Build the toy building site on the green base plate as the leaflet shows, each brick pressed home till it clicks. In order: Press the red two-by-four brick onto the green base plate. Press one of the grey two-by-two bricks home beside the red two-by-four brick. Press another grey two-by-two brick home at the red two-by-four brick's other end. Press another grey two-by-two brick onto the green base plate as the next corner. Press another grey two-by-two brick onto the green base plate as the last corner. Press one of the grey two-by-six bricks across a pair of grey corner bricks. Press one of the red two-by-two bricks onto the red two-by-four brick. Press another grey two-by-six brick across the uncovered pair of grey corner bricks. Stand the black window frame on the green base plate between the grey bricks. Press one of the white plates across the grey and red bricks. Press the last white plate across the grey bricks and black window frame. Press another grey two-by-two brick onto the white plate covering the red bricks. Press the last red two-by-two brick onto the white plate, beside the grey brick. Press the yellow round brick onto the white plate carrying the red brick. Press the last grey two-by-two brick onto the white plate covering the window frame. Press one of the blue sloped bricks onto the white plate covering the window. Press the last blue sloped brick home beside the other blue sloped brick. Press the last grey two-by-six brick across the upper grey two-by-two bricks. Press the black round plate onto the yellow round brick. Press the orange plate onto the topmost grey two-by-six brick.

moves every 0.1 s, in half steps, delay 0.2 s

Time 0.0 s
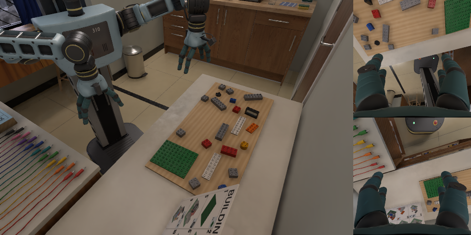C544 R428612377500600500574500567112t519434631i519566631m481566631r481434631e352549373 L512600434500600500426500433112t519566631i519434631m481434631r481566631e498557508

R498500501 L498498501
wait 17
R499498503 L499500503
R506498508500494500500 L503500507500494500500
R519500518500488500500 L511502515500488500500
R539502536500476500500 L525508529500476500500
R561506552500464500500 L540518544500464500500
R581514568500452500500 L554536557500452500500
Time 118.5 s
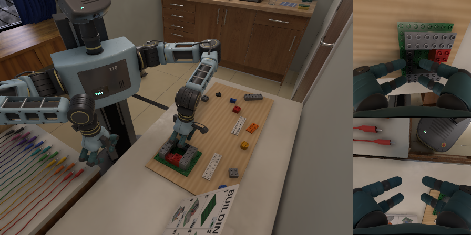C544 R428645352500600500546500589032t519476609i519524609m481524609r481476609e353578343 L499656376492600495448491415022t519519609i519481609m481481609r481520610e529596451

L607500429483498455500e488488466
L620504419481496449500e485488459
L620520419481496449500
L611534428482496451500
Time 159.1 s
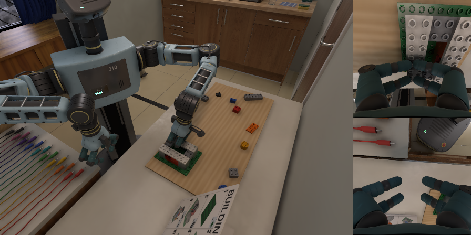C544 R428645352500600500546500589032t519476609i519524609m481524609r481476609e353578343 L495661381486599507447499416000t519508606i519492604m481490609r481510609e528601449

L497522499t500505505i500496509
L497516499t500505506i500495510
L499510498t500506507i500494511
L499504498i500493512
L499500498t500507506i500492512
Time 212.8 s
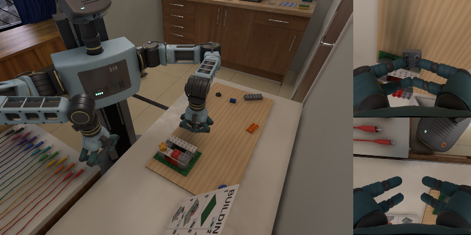C544 R428645352500600500546500589032t519476609i519524609m481524609r481476609e353578343 L509649379500600501593501463020t519518609i519482610m481494605r481506605e529602450

L482500453497522499500
hold
hold
Li500514491
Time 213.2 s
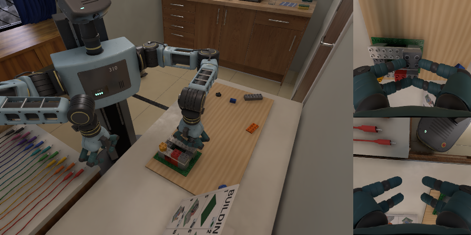C544 R428645352500600500546500589032t519476609i519524609m481524609r481476609e353578343 L505649367500600501584500446020t519518609i519482610m481494605r481506605e525602440

hold
hold
hold
hold
L501500502
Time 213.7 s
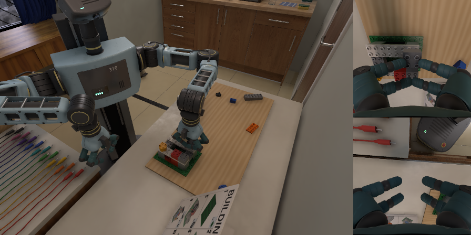C544 R428645352500600500546500589032t519476609i519524609m481524609r481476609e353578343 L505650366500600500584500445020t519518609i519482610m481494605r481506605e525602440

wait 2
L501514502
L501528502497500499500
L501532502
L498526501
L498514501
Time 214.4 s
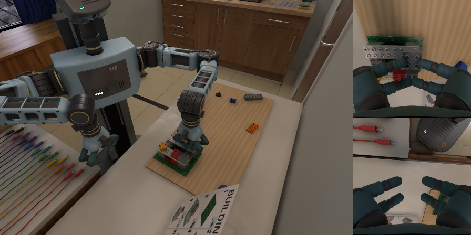C544 R428645352500600500546500589032t519476609i519524609m481524609r481476609e353578343 L505653366501600500584499445020t519518609i519482610m481494605r481506605e525603440

hold
hold
hold
hold
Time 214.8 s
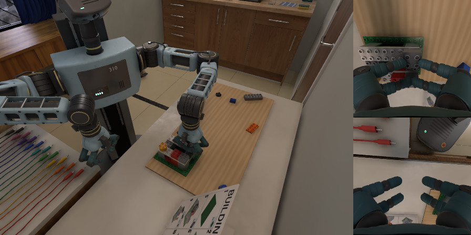C544 R428645352500600500546500589032t519476609i519524609m481524609r481476609e353578343 L505655366501600499584499445020t519518609i519482610m481494605r481506605e526604440

L499502503
L499504503500498500500
hold
L498506501
L500508500
L500510500
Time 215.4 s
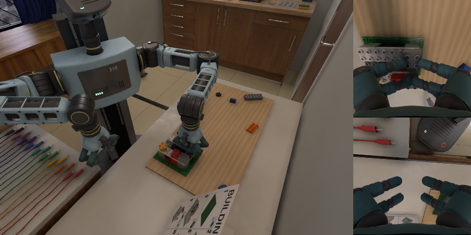C544 R428645352500600500546500589032t519476609i519524609m481524609r481476609e353578343 L505655366501600499584499446020t519518609i519482610m481494605r481506605e526604440

L501514502
L501520502
L501524502501500502500
L500526500
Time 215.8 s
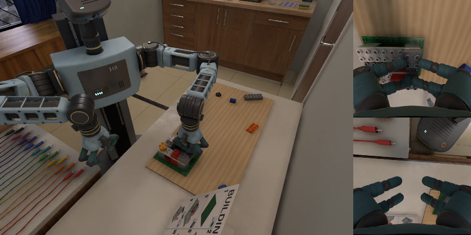C544 R428645352500600500546500589032t519476609i519524609m481524609r481476609e353578343 L505656366501600499584499446020t519518609i519482610m481494605r481506605e526605440

L501524502
Lt500491495i500512493
L501516502
L501508502
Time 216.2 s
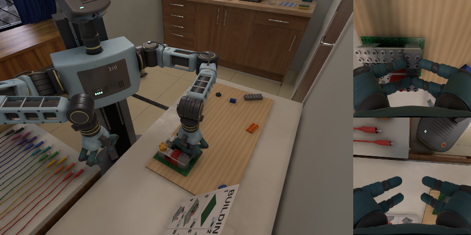C544 R427645352500600500546500589032t519476609i519524609m481524609r481476609e353578343 L505657366501600500584499446020t519519608i519482608m481494605r481506605e525605440

L501502502
L501496502
L501492502
L499490503
